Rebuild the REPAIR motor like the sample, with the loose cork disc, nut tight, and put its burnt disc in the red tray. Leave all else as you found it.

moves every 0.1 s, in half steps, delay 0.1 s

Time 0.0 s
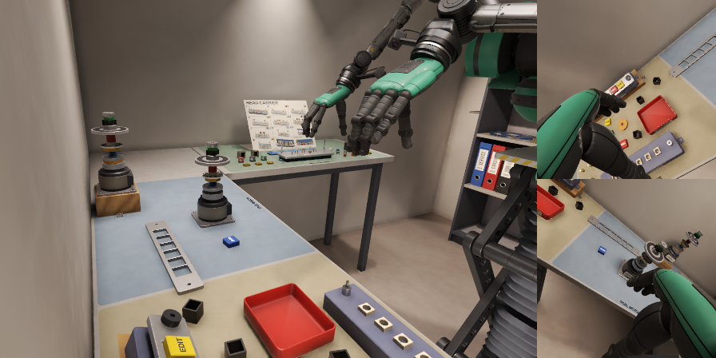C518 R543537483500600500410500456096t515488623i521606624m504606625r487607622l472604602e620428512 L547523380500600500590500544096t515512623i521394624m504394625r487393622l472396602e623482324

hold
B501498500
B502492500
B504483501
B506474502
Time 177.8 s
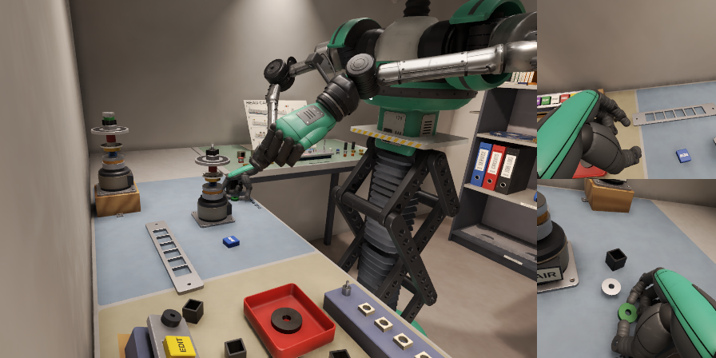C518 R474602502493594467402500521013t517526605i518565607m506544568r491540561l479540555e509499574 L504539401467587536573500568019t515477624i515429626m506457574r490459566l479461559e615482366

hold
hold
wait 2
R500490500
R500476500
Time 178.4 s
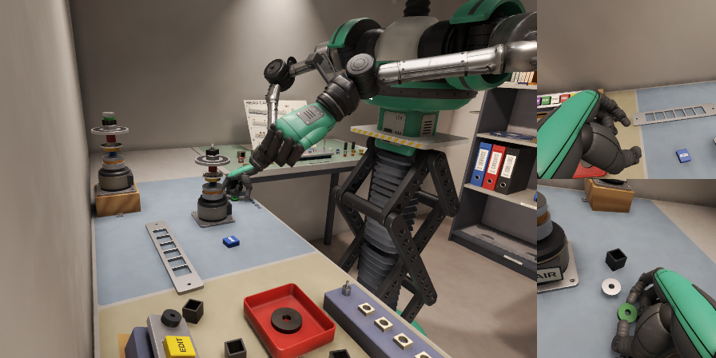C518 R474602502493594467402500521013t518526606i518565608m506544567r490541560l479541554e509499575 L504539401467587536573500568019t515477624i515429626m506457574r490459566l479461559e615482366

R500454500
R500434500e507466527
R500410500e513454537
R500394500t500502499r500501499e521452543
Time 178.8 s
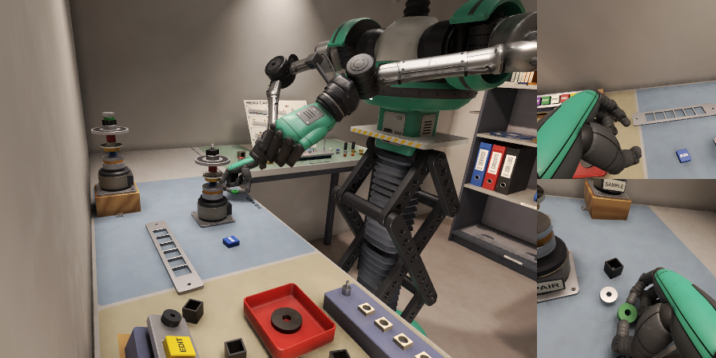C518 R474591502492594467402500521013t518526606i518565608m506544567r490541560l479541554e511493580 L504539401467587536573500568019t515477624i515429626m506457574r490459566l479461559e615483366

R500384500t500503499i500496499m500501499l500500499e529454545
R500382500i501495498m500501498r500501498l500500498
R500382500t500504499i501494498m500501498r500501498l500501498
R500384494t500504498i501493497m500501498r500501498
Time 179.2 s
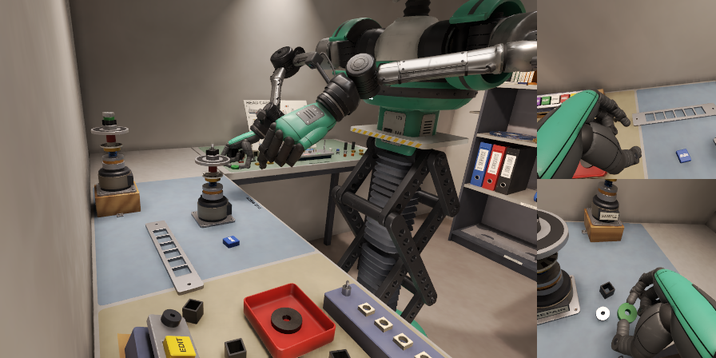C518 R474568502492594466402500521013t518527607i518565608m506544565r490542558l478541553e517485589 L504539401467587536573500568019t515477624i515429626m506457574r490459566l479461559e615482366

R492390475t500505498m500500498r500501498
R484404452l500500499
R474434422m500500499
R464464403t499502498i501495498e427490418
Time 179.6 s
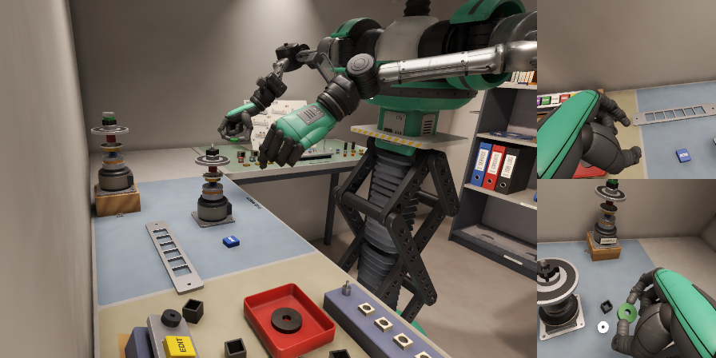C518 R473547495493594466402500521013t518527607i517565608m506545563r490543556l478542551e514481586 L504539401467587536573500568019t515477624i515429626m506457574r490459566l479461559e615482366

R462486394t499501499i500496499m500500501r500500501l501500501
R464498403m500499502l501499502
R475502425i501496498r500499502
R483500450t500502499i501495498m500500501
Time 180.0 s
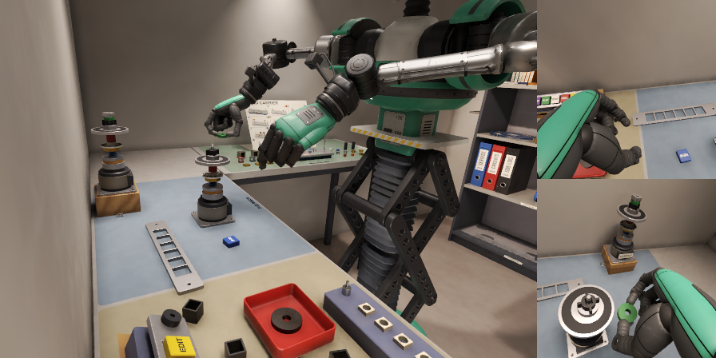C518 R465545475493594467402500521013t517527607i517565608m506544564r490543557l479541552e502481568 L504539401467587536573500568019t515477624i515429626m506457574r490459566l479461559e615482366

R492498475t500503498i501494497r500500499l500500499
Rt500501499i501496498r500501499l500501500
Rm500500501r499500500
R499500502r500500501l501500501
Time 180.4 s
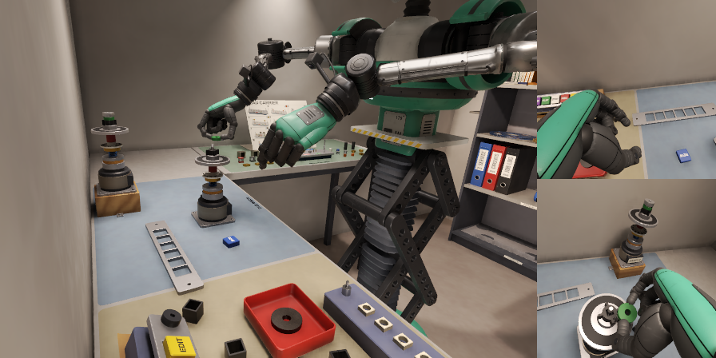C518 R464544470493594466402500521013t518527607i517565608m506544565r490542557l478541552e500481565 L504539401467587536573500568019t515477624i515429626m506457574r490459566l479461559e615482366

Rr500499502
R498500493
R495498480
R493500471
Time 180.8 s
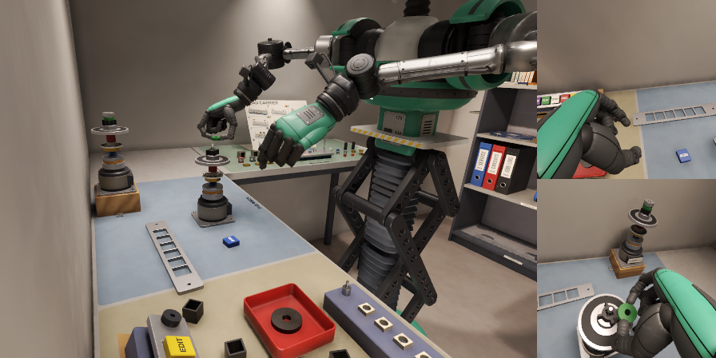C518 R464544470493594466402500521013t518527607i518565608m506544566r490542559l479541553e500482563 L504539401467587536573500568019t515477624i515429626m506457574r490459566l479461559e615482366

R496502470
R496506478
R496508491
R498510501e499496498
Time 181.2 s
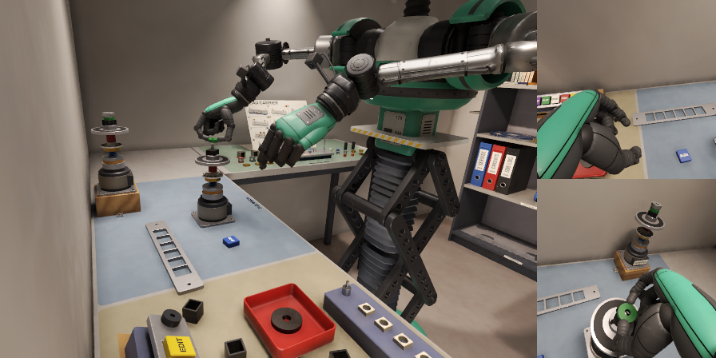C518 R462545464493594467402500521013t518527607i518565608m506544566r490541559l479541553e498482559 L504539401467587536573500568019t515477624i515429626m506457574r490459566l479461559e615482366

R497508503
R498506501
R500506500
hold
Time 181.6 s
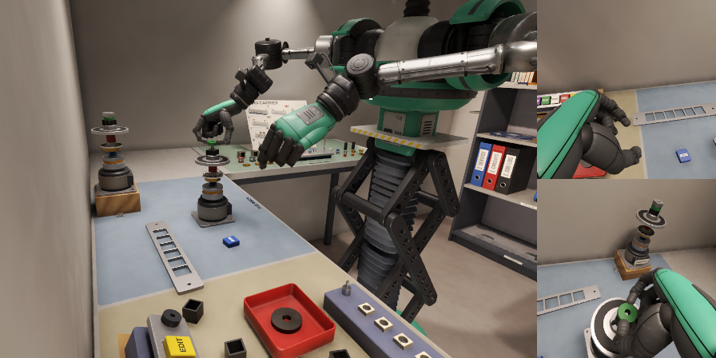C518 R462547465493594466402500521013t518527607i518565608m506544566r490541559l479541553e498482558 L504539401467587536573500568019t515477624i515429626m506457574r490459566l479461559e615482366

R500502500
hold
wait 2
R500506500
R500512500
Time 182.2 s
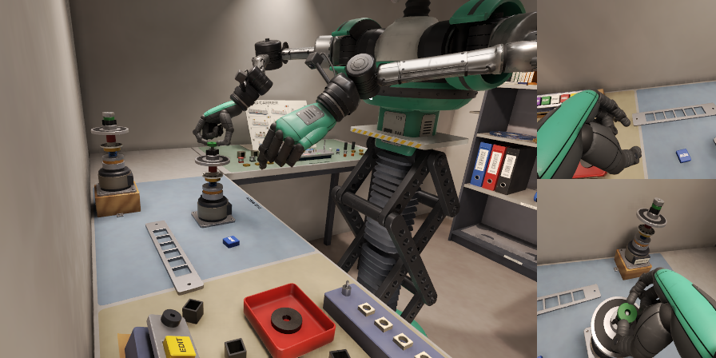C518 R462547465493594466402500521013t518527607i518565608m506544566r490541559l479541553e498482558 L504539401467587536573500568019t515477624i515429626m506457574r490459566l479461559e615482366

R500514500
R500512500
R500508500
hold
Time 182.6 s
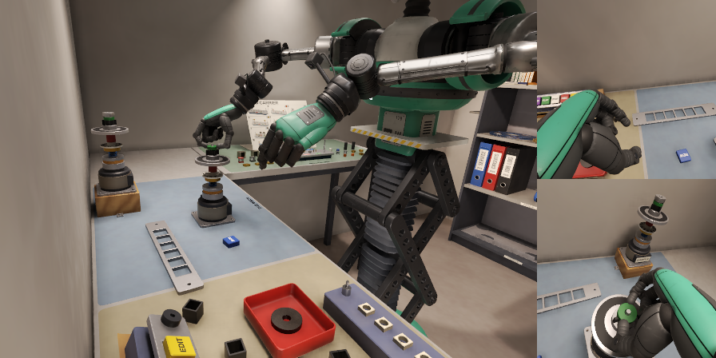C518 R462550465493594466402500521013t518527607i518565608m506544566r490541559l479541553e498484558 L504539401467587536573500568019t515477624i515429626m506457574r490459566l479461559e615482366

hold
Rt500501500i500498500
Rt499500500i500499500
Rt500499500i500501500
Rt500498500i500502500
Rt500497500i500502500
Rt500496500i500503500
Rt499496500i499504500
Rt499499500i499504500m500499504r500499503l500499502
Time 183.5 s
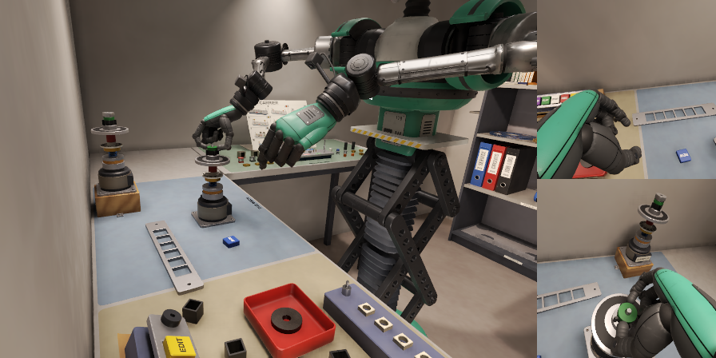C518 R462551465493594466402500521019t518523607i518568608m506544566r490541559l479541553e498484558 L504539401467587536573500568019t515477624i515429626m506457574r490459566l479461559e615482366

Rm500500506r500499505l500499504
Rm500500506
Rm500500504r500499503l500500503
Rm500500503r500500502
